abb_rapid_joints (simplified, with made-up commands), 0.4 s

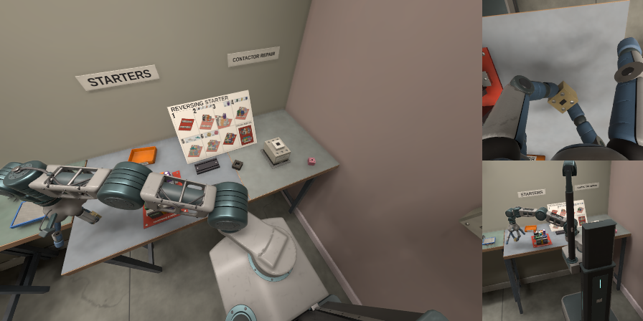R joints -32 -33 59 37 4 84 22, 438 566 89, 1 0 -100, 78 62 1, 25, tips 0 -21 156, 107 0 151, 0 23 157, -107 0 151. Torso joints 589. Base. Camera 9 134 695, 58 -25 -78, -40 -92 0
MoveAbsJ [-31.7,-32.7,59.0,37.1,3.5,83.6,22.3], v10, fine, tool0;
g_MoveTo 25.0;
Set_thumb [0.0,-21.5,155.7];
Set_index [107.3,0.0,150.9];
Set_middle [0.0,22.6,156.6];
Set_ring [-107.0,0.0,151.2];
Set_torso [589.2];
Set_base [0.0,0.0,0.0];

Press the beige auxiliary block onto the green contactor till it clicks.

MoveAbsJ [-12.2,-53.9,46.3,52.7,2.2,81.1,41.4], v300, fine, tool0;
g_MoveTo 10.2;
Set_thumb [0.0,2.7,141.6];
Set_index [100.8,0.0,154.9];
Set_middle [0.0,-15.0,130.4];
Set_ring [-101.0,0.0,154.7];
Set_torso [591.1];
